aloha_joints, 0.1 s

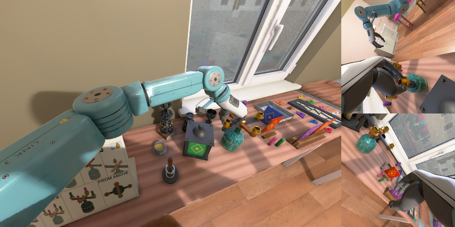R joints 0 55 59 113 64 -97 -29, 378 -592 242, 6 -31 -95, 98 20 0, 31, tips 15 24 125, 22 70 126, 4 70 125. L joints 102 -14 -85 54 105 -54 -55, 515 -233 217, 28 -17 -95, 37 93 -5, 16, tips 14 -30 125, 22 -61 127, 4 -62 125. Torso joints 208. Base. Head 0 42. Camera 195 0 547, 74 0 -67, 0 -100 0
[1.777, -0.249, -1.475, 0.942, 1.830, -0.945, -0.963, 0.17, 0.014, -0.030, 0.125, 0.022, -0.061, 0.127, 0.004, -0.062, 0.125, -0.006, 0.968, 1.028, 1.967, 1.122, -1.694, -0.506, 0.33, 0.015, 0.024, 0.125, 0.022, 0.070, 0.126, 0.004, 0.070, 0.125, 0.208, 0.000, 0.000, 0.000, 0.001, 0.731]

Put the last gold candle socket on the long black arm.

[1.767, -0.253, -1.498, 0.936, 1.839, -0.924, -0.975, 0.01, 0.017, -0.046, 0.120, 0.021, -0.049, 0.122, 0.004, -0.057, 0.123, -0.006, 0.967, 1.025, 1.966, 1.121, -1.691, -0.507, 0.33, 0.015, 0.024, 0.125, 0.022, 0.070, 0.126, 0.004, 0.070, 0.125, 0.209, 0.000, 0.000, 0.000, 0.001, 0.732]
